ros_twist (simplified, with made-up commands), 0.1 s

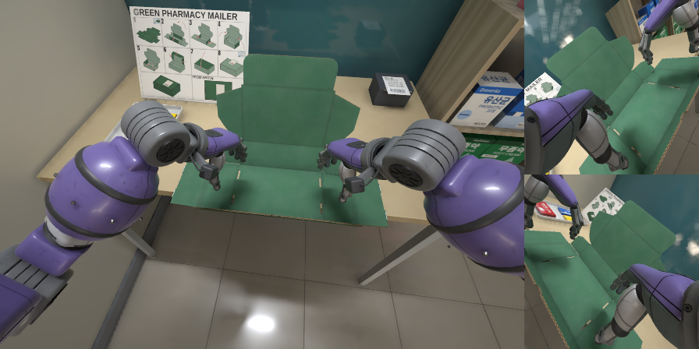R 458 -109 137, 3 1 -100, 91 41 3, 78, tips 15 0 125, 21 93 126, 4 93 125, -13 94 122. L 457 121 136, 3 -2 -100, -91 41 -4, 78, tips 15 -1 124, 21 -93 126, 4 -93 126, -13 -94 122. Base. Head 7 53. Camera 143 9 546, 60 7 -79, 12 -99 0

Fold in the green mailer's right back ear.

right_twist: {linear: {x: 0.000, y: 0.000, z: 0.000}, angular: {x: 0.00, y: 0.00, z: 0.00}}
right_gripper: {position: 0.079}
right_thumb: {thumb_x: 0.000, thumb_y: 0.000, thumb_z: 0.000}
right_index: {index_x: 0.000, index_y: 0.000, index_z: 0.000}
right_middle: {middle_x: 0.000, middle_y: 0.000, middle_z: 0.000}
right_ring: {ring_x: 0.000, ring_y: 0.000, ring_z: 0.000}
left_twist: {linear: {x: 0.000, y: 0.000, z: 0.000}, angular: {x: 0.00, y: 0.00, z: 0.00}}
left_gripper: {position: 0.078}
left_thumb: {thumb_x: 0.000, thumb_y: 0.000, thumb_z: 0.000}
left_index: {index_x: 0.000, index_y: 0.000, index_z: 0.000}
left_middle: {middle_x: 0.000, middle_y: 0.000, middle_z: 0.000}
left_ring: {ring_x: 0.000, ring_y: 0.000, ring_z: 0.000}
cmd_vel: {linear: {x: 0.095, y: 0.021}, angular: {z: -0.01}}
head: {pan: 0.00, tilt: 0.00}
